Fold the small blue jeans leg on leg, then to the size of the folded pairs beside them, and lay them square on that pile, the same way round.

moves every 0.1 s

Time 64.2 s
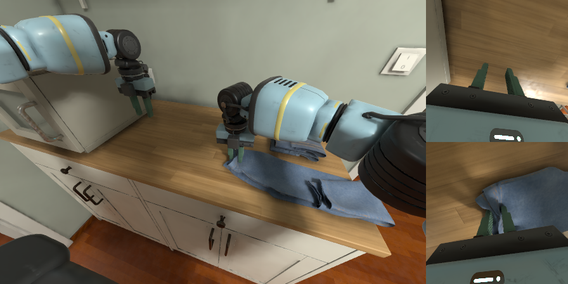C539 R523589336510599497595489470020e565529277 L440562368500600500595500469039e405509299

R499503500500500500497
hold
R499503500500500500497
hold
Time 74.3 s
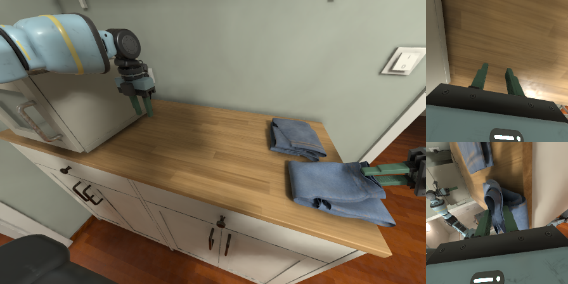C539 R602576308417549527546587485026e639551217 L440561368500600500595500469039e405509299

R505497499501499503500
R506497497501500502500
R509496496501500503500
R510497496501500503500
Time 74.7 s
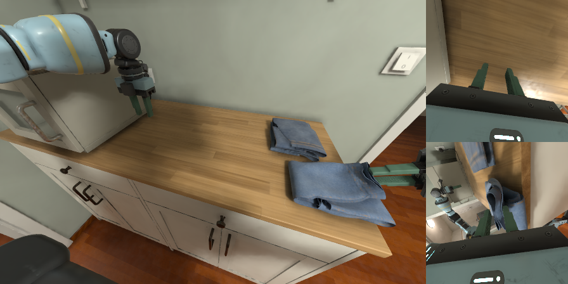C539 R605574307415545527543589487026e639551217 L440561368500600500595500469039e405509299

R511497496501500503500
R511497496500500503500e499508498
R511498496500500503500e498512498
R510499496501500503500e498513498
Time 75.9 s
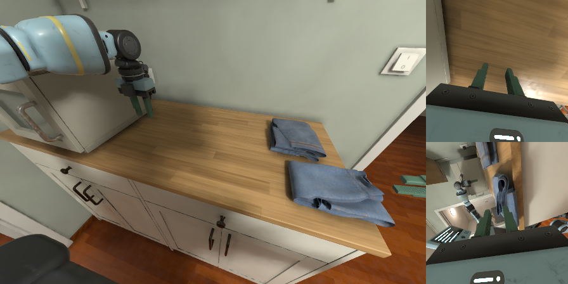C539 R618575301407522530521598494026e635570216 L440562368500600500595500469039e405509299

R510505493502500507500e492518504
R510506493502500507500e492517504
R510507493502500508500e491517505
R509507493502500507500e491516506
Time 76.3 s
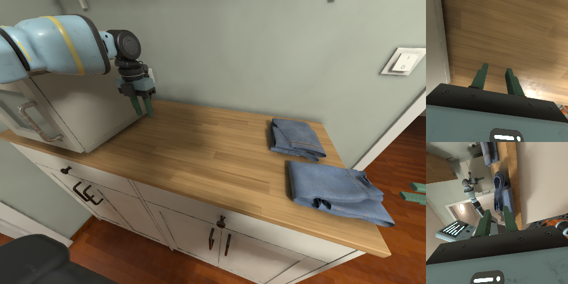C539 R622577298405511531510599497026e631578218 L440562368500600500595500469039e405509299

R505504496
hold
R500500500500499500500
hold
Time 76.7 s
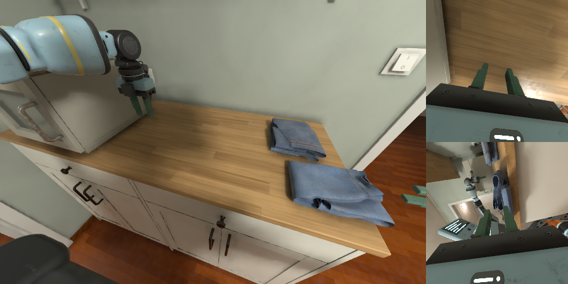C539 R623578297405509530508600497026e630580219 L440562368500600500595500469039e405509299

R500500500
R500500500500500500540
R500499500500501499540
R499499500500501498540
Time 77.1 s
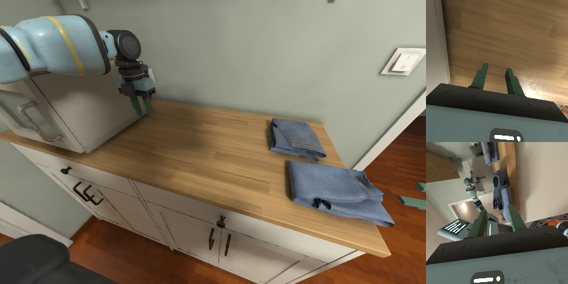C539 R623578297405510531509600497053e630580219 L440562368500600500595500469039e405509299

R499500499499500497540
R499500500499500497538
R498499500499500497500
R497500500499500496500
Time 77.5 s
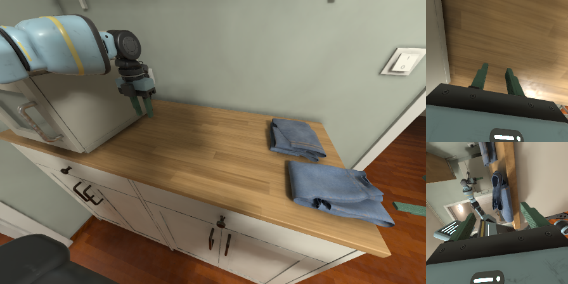C539 R622578297406514530514599496098e631579218 L440562368500600500595500469039e405509299

R497500501498500495500
R496501501498500495500
R495501501499500495500
R495502501499500495500
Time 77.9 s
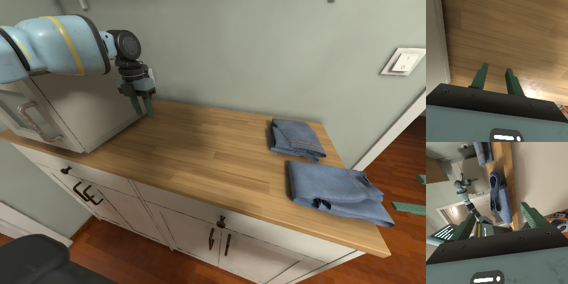C539 R620578297407522530521598494098e631578216 L440562368500600500595500469039e405509299

R493502501498500495500
R491503502498501494500
R489503503498500494500
R488503503498500494500
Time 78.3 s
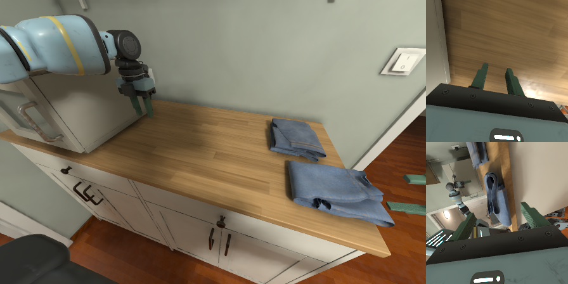C539 R616579298409531529530595491098e632578215 L440562368500600500595500469039e405509299

R488503503498500494500
R489504503498500495500
R490504503499500497500
R490503504
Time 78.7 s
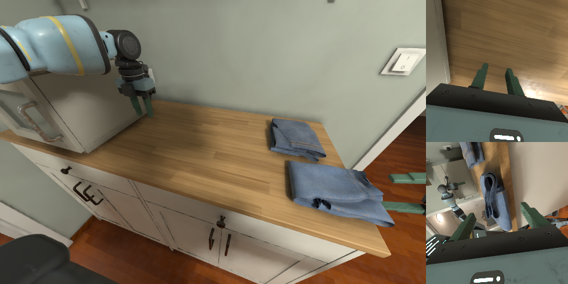C539 R612581300412537529535593489098e632578215 L440562368500600500595500469039e405509299

R490503503
R491503503
R492504503
R492504503
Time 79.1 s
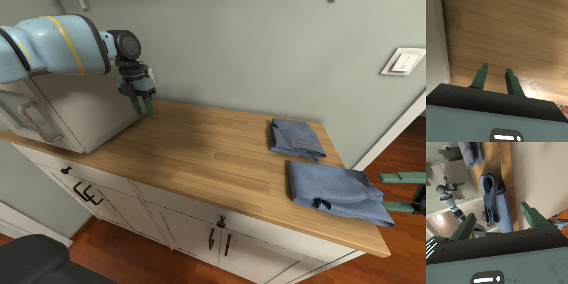C539 R608582301412537529535593489098e631579215 L440562368500600500595500469039e405509299

R492503502
R492503502
R493503502
R494503502
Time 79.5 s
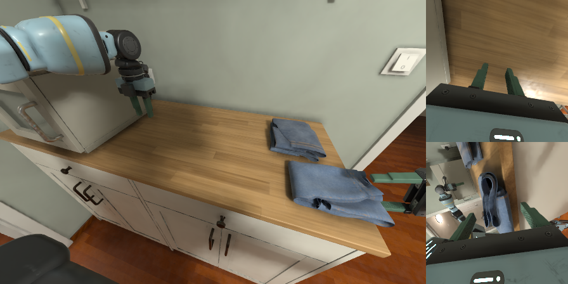C539 R605584302412537529535593489098e631581215 L440562368500600500595500469039e405509299

R495503502
R496503501
hold
hold
hold
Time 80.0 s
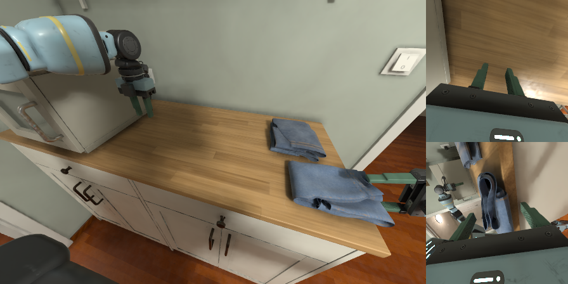C539 R603585302412537529535593489098e630581215 L440562368500600500595500469039e405509299

R501499500500500500494
R501498500
R501497500500500500494
hold
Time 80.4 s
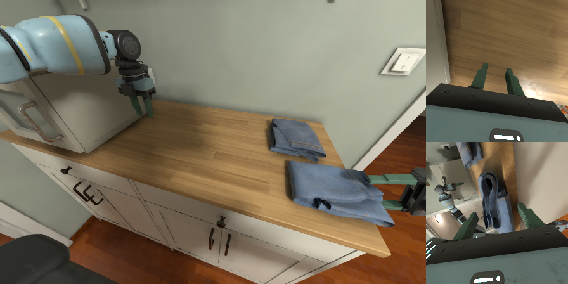C539 R603584302412537529535593489087e630581215 L440562368500600500595500469039e405509299

R500499500500500500494
hold
R500500500500500500494
hold
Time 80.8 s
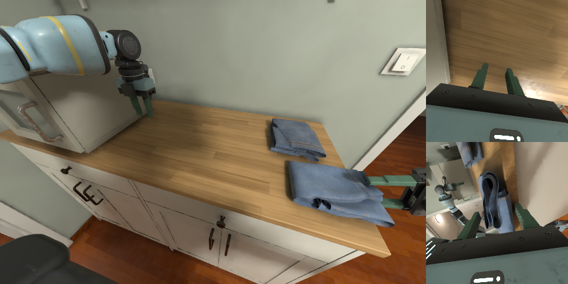C539 R603584302412537529535593489075e630581215 L440562368500600500595500469039e405509299

R500500500500500500494
hold
R500500500500500500494
hold
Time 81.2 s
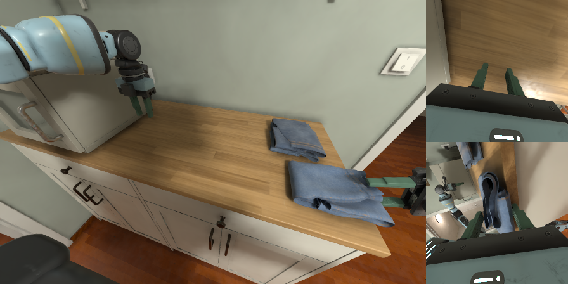C539 R603584302412537529535593489063e630581215 L440562368500600500595500469039e405509299

R500500500500500500494
hold
R500500500500500500494
hold
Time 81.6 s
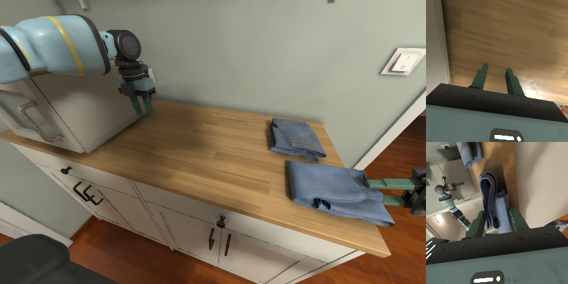C539 R603584302412537529535593489051e630581215 L440562368500600500595500469039e405509299

R500500500500500500494
hold
R500500500500500500494
hold
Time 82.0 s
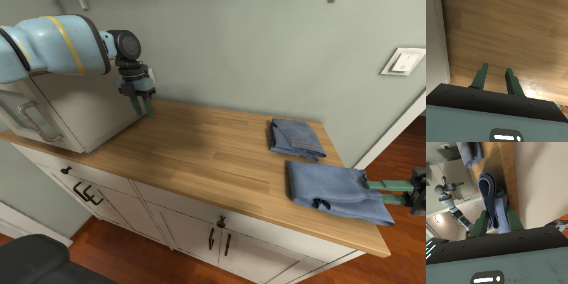C539 R604584302412537529535593489039e630581215 L440562368500600500595500469039e405509299

R500500500500500500494
hold
R500500500500500500494
hold
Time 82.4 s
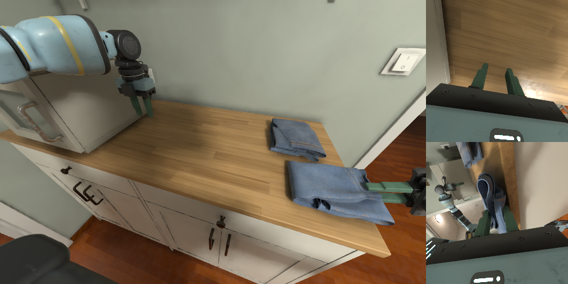C539 R604584302412537529535593489028e630581215 L440562368500600500595500469039e405509299

R500500500500500500494
hold
R500499500500500500494
hold
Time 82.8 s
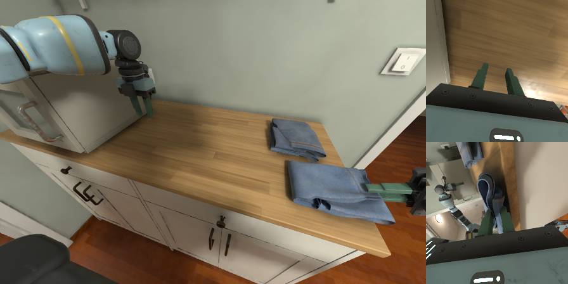C539 R604584302412537529535593489018e630581215 L440562368500600500595500469039e405509299

R500500500500500500494
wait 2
R500500500500500500494
R500499500500500500494
R500499500500500500492
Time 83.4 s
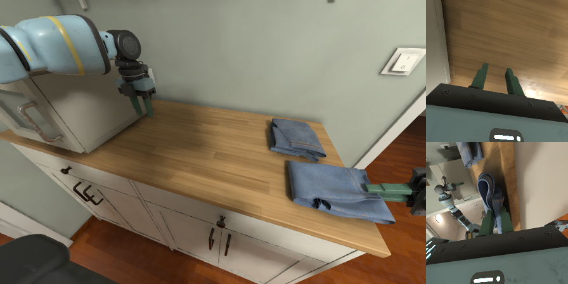C539 R604584302412537528535593489015e630581215 L440562368500600500595500469039e405509299

R500499500
R500498500500500500494
R500497500
R500496500499500499500
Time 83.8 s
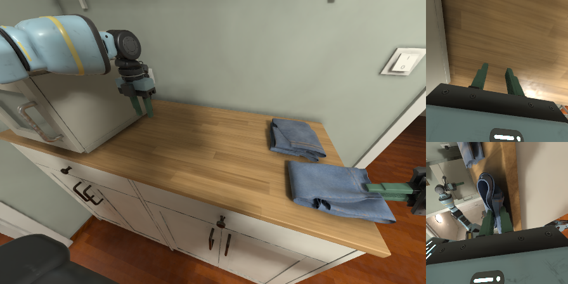C539 R603583302412537528535593489014e630581215 L440562368500600500595500469039e405509299

R499494500499500498500
R499491501499500497500
R499488501499501497500
R498485500499500497500
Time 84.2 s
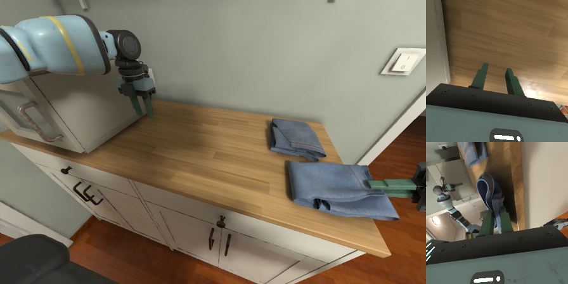C539 R603579302413541528539591487014e631578216 L440562368500600500595500469039e405509299

R497483500499500497500
R497483501499500497500
R497484501499500497500
R497486501499500497500
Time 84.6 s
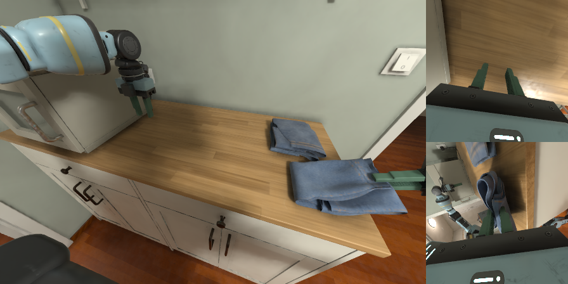C539 R602573303415545528543589486014e632575218 L440562368500600500595500469039e405509299

R497486501499500497500
R496486501498500497500
R495486501498500497500
R494486501499500496500
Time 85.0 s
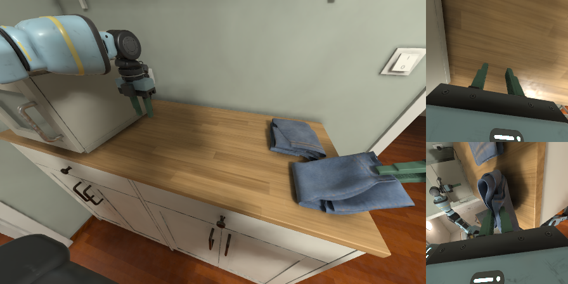C539 R600567303417550527547587484014e633572220 L440562368500600500595500469039e405509299

R494486502499500496500
R494486502499500497500
R493486502499500497500
R492485502499500496500
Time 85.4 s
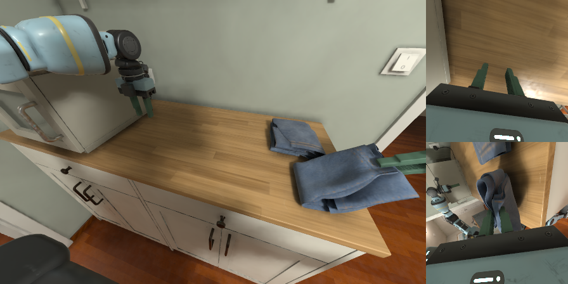C539 R597561304420554526552584483014e633568224 L440562368500600500595500469039e405509299

R493486502499500496500
R496491501
hold
hold
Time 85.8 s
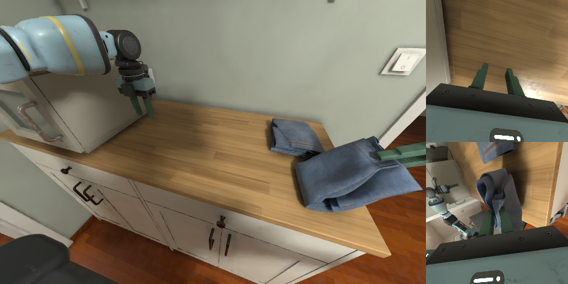C539 R595557305422557525555582483014e633566226 L440562368500600500595500469039e405509299

hold
hold
R499496501
R498493501499500499500
R497491501499500498500
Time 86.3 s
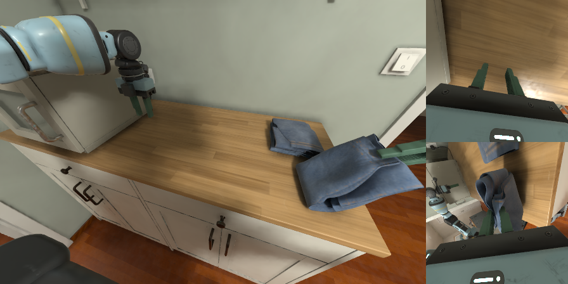C539 R595555305423558525555581482014e632565227 L440562368500600500595500469039e405509299

R496490501499500498500
R496489501499500498500
R496488501499500498500
R496488501499500498500
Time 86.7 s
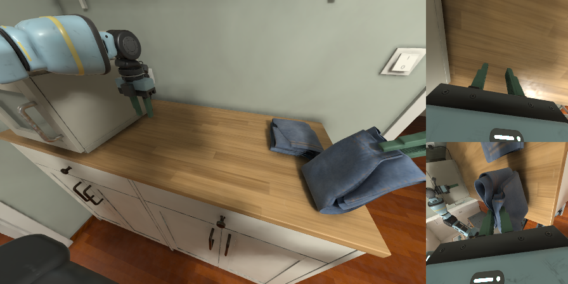C539 R593550306424561524558579481014e632562230 L440562368500600500595500469039e405509299

R495487501499500497500
R495487502499500497500
R495487502499500498500
R495486502499500498500
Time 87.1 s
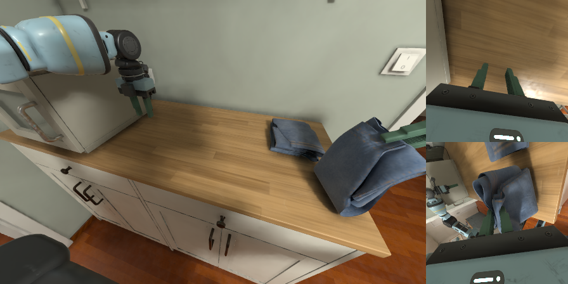C539 R591545306427564523561577480014e631559234 L440562368500600500595500469039e405509299

R495486502499500497500
R494485502499500497500
R494485502499501497500
R495485503499503497500
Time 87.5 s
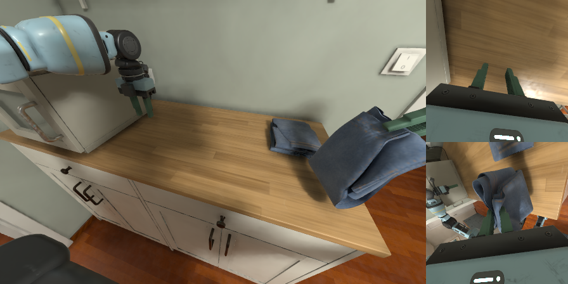C539 R589539307430567523564574478014e629554238 L440562368500600500595500469039e405509299

R495485504499505497500
R494483505499506497500
R495482506499508497500
R495483508499509498500
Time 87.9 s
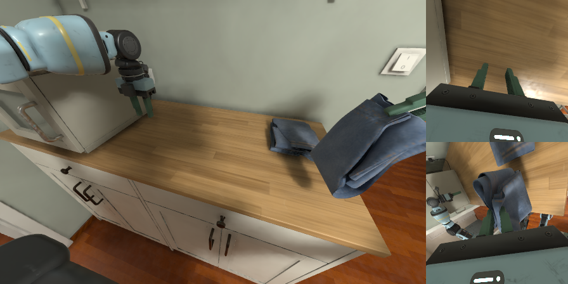C539 R587532310436571529564571471014e628548241 L440562368500600500595500469039e405509299

R495484509499508498500
R496486509498508498500
R496488510498510497500
R495491511499511498500
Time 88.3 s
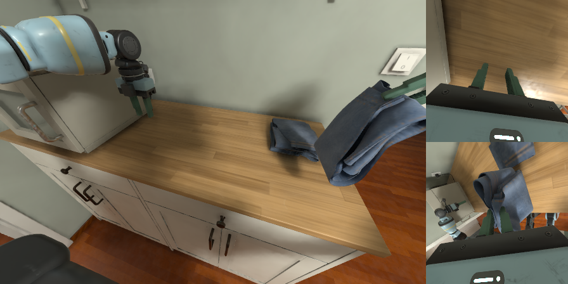C539 R584526314442574535562568461014e626543244 L440562368500600500595500469039e405509299

R495494512500513499500
R496497513500515500500
R496497515500517500500
R495497517500517500500
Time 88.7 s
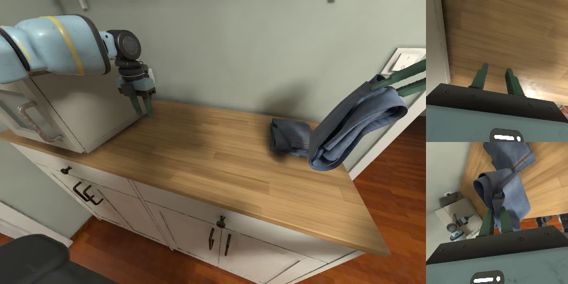C539 R583525320452574547553567448014e625541245 L440562368500600500595500469039e404509299

R495497518500517500500
R496498518500518500500
R497498518500517501500
R497498519500517501500
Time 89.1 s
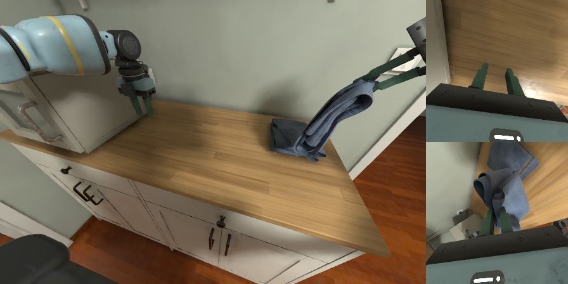C539 R581524328465574557538567436014e623539248 L440562368500600500595500469039e405509299

R498499519500517500500
R498499518500517500500
R499499517500516500500
R499499516500514500500
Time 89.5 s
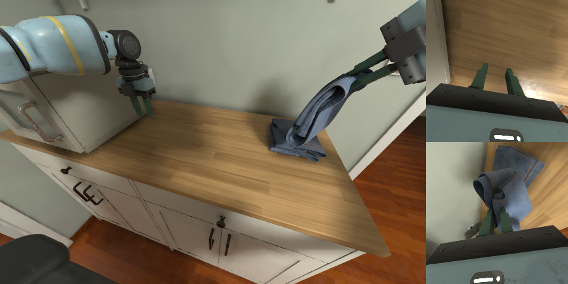C539 R580524336480574564522567429014e619536252 L440562368500600500595500469039e405509299

R500499515500513500500
R500500515500512501500
R500500515500511501500
R500499514500511500500
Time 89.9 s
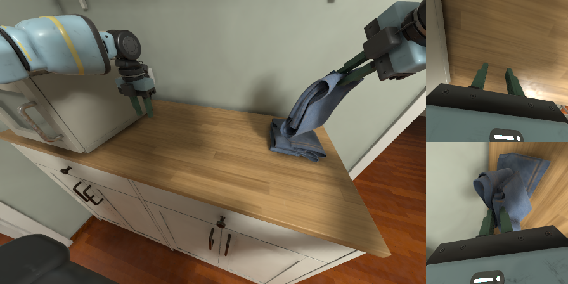C539 R580524343491574566509567426014e615533256 L440562368500600500595500469039e405509299

R500499514500511500500
R501499514501511500500
R501500513501510500500
R501500512500509500500
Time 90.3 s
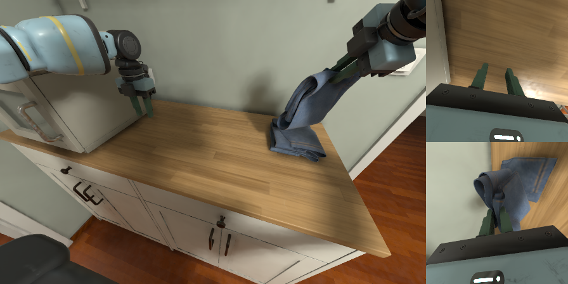C539 R581524349501574567499567426014e611531259 L440562368500600500595500469039e405509299

R501500512500509500500
R501499512500509500500
R501499511500509500500
R501500510500508501500
